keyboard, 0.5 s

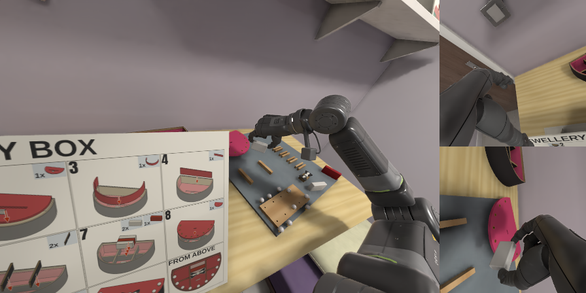R 201 267 422, 17 87 47, -95 1 32, 32, tips 15 15 124, 15 78 126, 6 45 65, -10 42 58, -22 41 52. L -282 -19 137, 0 100 0, 60 0 -80, 96, tips 15 12 123, 23 -106 124, 6 -106 125, -10 -40 67, -21 -39 60. Base. Head -38 22. Camera 387, 12 59 80, 98 -20 0

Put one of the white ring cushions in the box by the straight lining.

R> a118 r3 w9 q16 x16 thumb 0 1 0 index 0 -1 -1 ring 0 1 -1
